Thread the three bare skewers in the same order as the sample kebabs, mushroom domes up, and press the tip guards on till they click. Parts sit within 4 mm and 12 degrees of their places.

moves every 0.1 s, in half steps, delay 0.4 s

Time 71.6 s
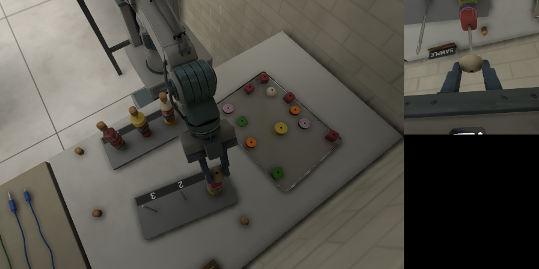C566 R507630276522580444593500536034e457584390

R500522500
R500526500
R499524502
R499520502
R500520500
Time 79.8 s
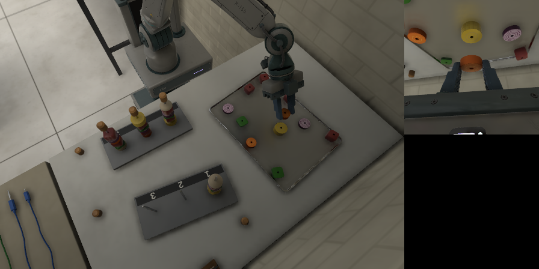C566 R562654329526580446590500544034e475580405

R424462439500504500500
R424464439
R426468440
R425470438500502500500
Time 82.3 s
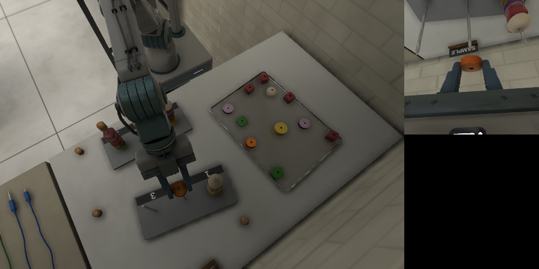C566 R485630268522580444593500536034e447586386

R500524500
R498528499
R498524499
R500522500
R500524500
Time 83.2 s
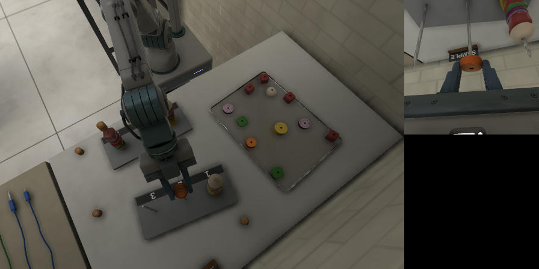C566 R485637268522580444593500536034e447586386

R500586500
R499586502
R499582502
R500574500
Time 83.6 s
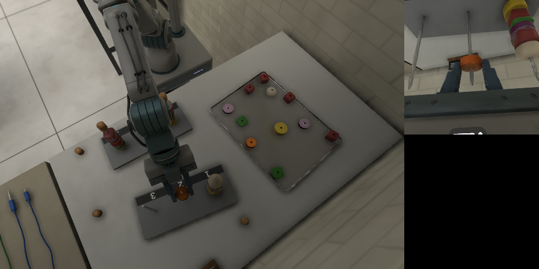C566 R485648268522580444593500536034e446587384

R502556501
R502534501500500500517
R500514500
R500504500
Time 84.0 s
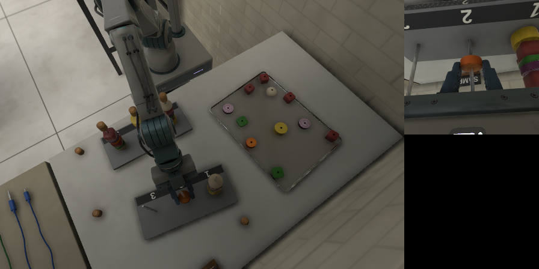C566 R485666268522580444593500536035e446589380

hold
hold
hold
R500484500
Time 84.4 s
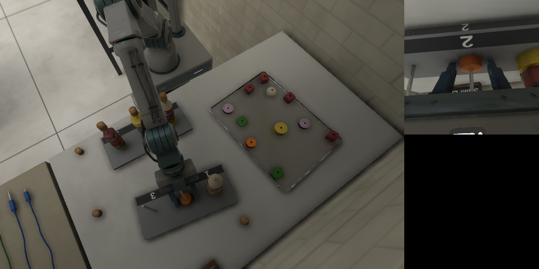C566 R485675268522580444593500536051e447591377

R499464502
R498436503e489486519
R498416503
R498402503
R500398504502500501494
R500398504
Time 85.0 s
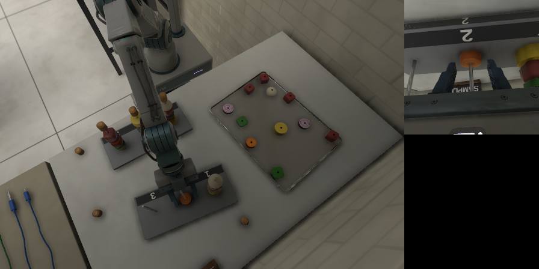C566 R485671268522580444593500536051e447590379

R503398506
R513400514
R524406523
R540422538498498499500
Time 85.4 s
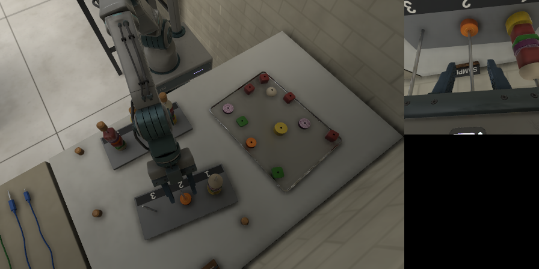C566 R484651269522580444593500536050e445587384

R552442554
R563466567500496500500
R568488572
R570506571500496500500
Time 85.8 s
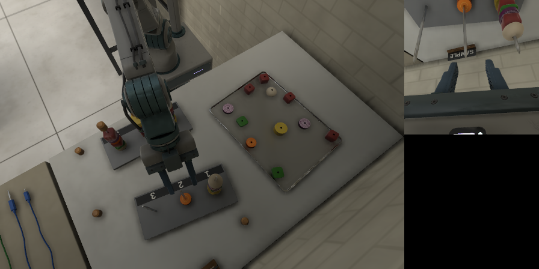C566 R487630272522580444593500536045e448584389

R570516571500496500500
R569524570500496500500
R568530572500496500500
R568534572502496501500
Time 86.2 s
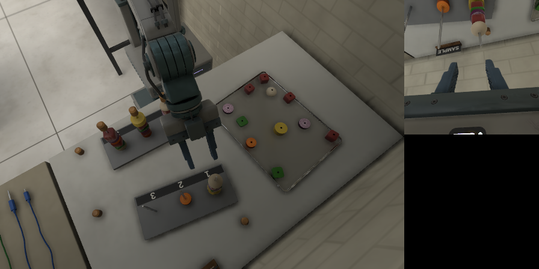C566 R500622285523580444592500538045e452579399

R567536569502494501500
R566538566501494498500
R563540567501496498500
R565540568500496500500
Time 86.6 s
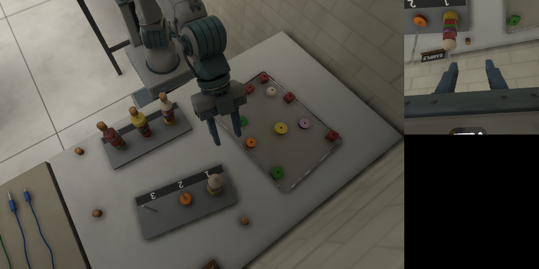C566 R515626301525580445591500541045e456575409

R566540566500494500500
R566542566500494500500
R563542567500496500500
R565542568500496500500
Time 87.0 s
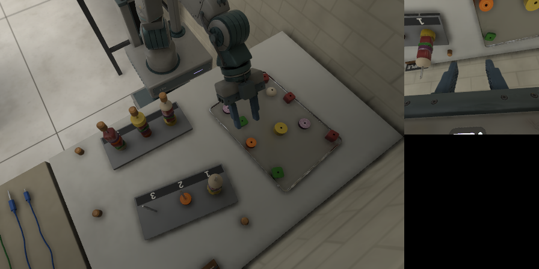C566 R530635315527580446590500544045e458574414

R565540568500496500500
R566540566500496500500e524506486
R566540566500496500500
R566536566501496498500
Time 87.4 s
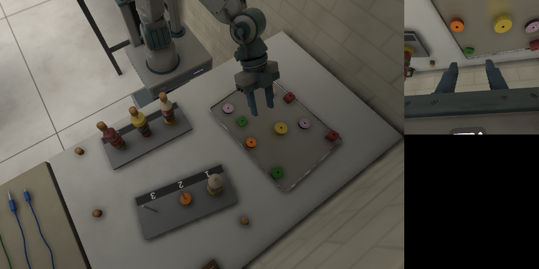C566 R543643328528580447588500547045e462574416

R567532569503496499500
R565528568500496500500
R563524565
R550514551500498500500
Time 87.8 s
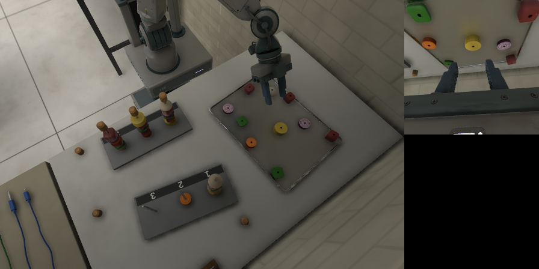C566 R557651343530580447587500550045e467576414

R532506534
R515502515
hold
hold
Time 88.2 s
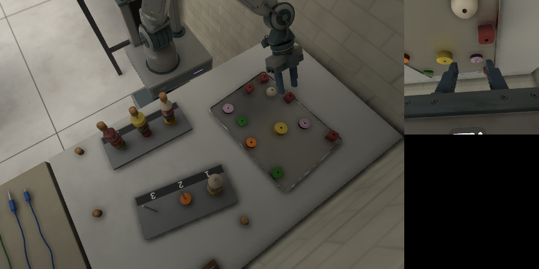C566 R573659359531580448585500552045e476578412

hold
hold
R505512491
R511530481500498500500
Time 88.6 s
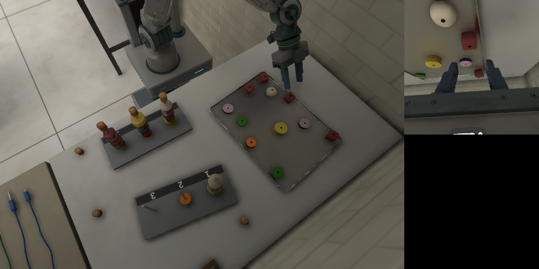C566 R578660364531580449585500552045e479579412

R514554478500496500500
R511568481500496500500
R506562490
R502542497
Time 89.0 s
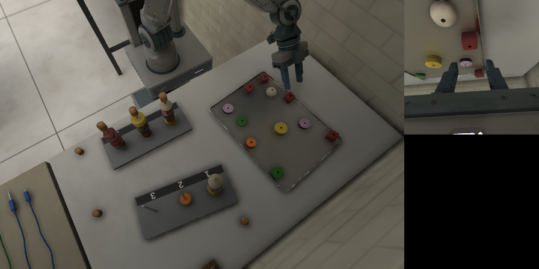C566 R578660363532580449585500552045e480580411

R499518502
hold
hold
R500500500500500500489
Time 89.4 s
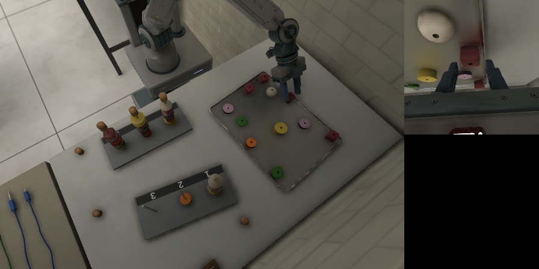C566 R580673359532580450584500554045e486583406

hold
hold
hold
R500498500500500500497
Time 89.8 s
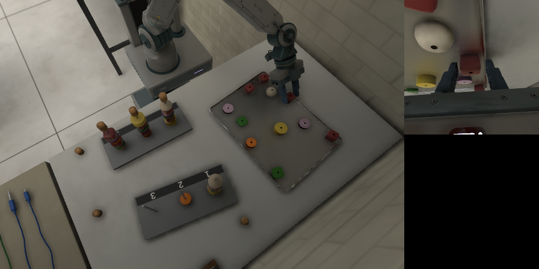C566 R580676359533580449584500554045e487584406

R500498500500500500496
hold
R498500499500500500497
hold
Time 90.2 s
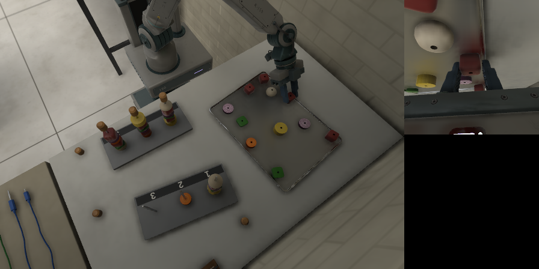C566 R580676359533580449584500554034e487584406

R500500500500500500496
R500490500500500500509
R500476500
R488458489
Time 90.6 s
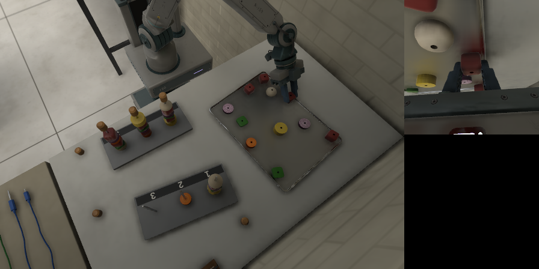C566 R580676359533580450584500554030e487584406

R467444468
R449438451
R437446440
R433454435500502500500
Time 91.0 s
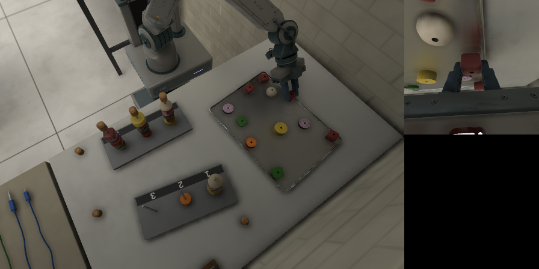C566 R580672359533580450584500554030e486583407

R430456433500504500500e451488502
R430458433500506500500
R430460432500506500500
R430460432500506500500
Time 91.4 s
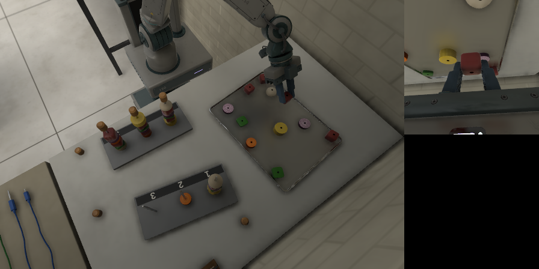C566 R569660348533580450584500554030e475579409

R429462431500506500500
R429464431500506500500
R430466432499506502500
R429466431499506502500
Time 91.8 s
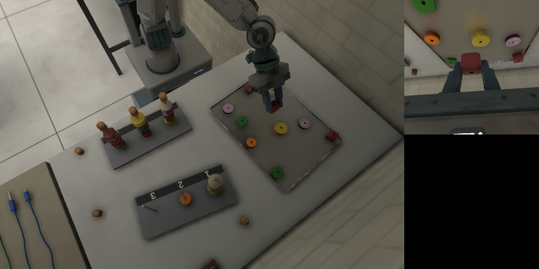C566 R553651333531580448586500551030e466576410

R427468430500506500500
R427468430500506500500
R428470428500506500500
R428472428500506500500
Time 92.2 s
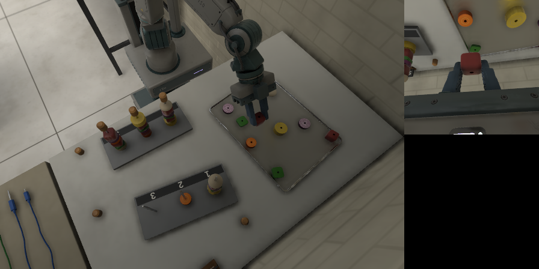C566 R538643318528580447588500547030e460576410

R425474429500506500500e476508469
R427476430500506500500e474510465
R426476427498506499500e477514462
R428480428498506499500e478518461
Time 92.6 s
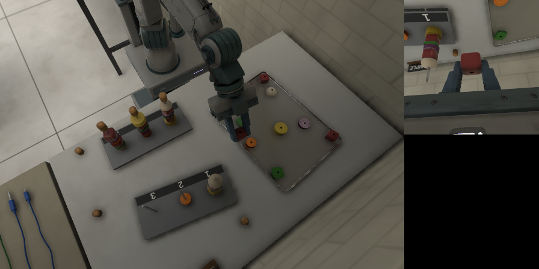C566 R522637303526580446590500544030e456576407

R425482429499506502500e479520456
R426486427
R428490428500504500500
R437494440
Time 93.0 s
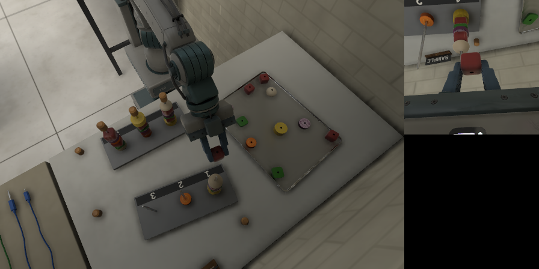C566 R506631288524580445592499540030e451579400

R455498457
R477500476
R491500491
hold
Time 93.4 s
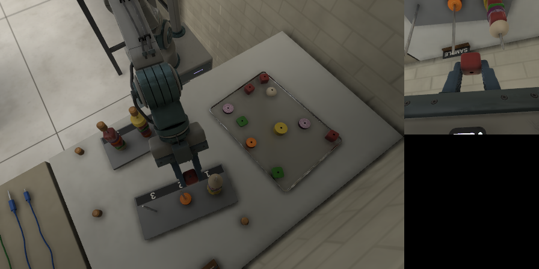C566 R489629272522580445593500536030e446584389

hold
R500500500
R500508500
R500520500
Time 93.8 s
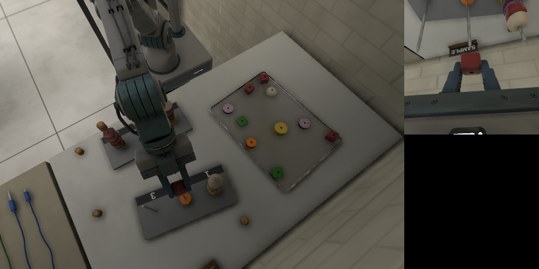C566 R485629268522580444593500536030e444587385

R500526500
R500526500
R499524502
R499526502
R500540500
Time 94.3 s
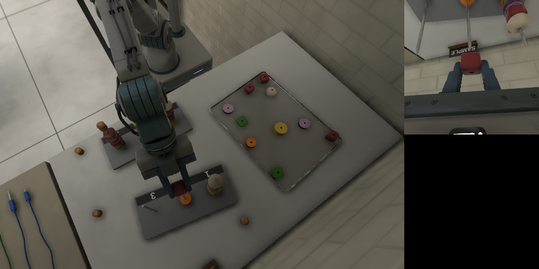C566 R485631268522580444593500536030e444586385

R499564502
R499582502
R499590502
R502590501
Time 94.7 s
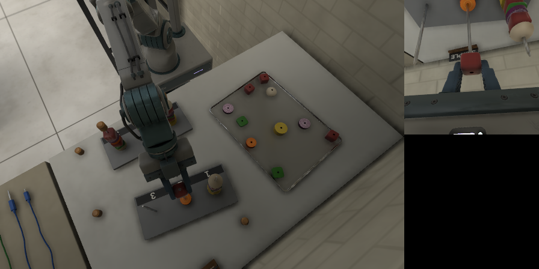C566 R485636268522580444593500536030e444586385

R502588501
R500574500
R499550502
R501528503500500500517
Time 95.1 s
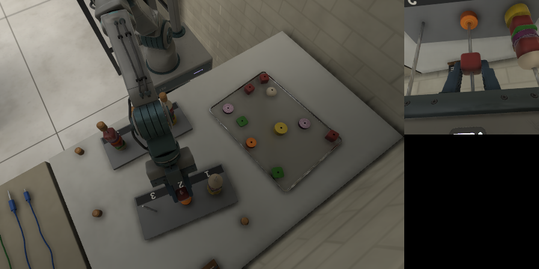C566 R485650268522580444593500536030e443588383

hold
hold
hold
R501500498500500500504
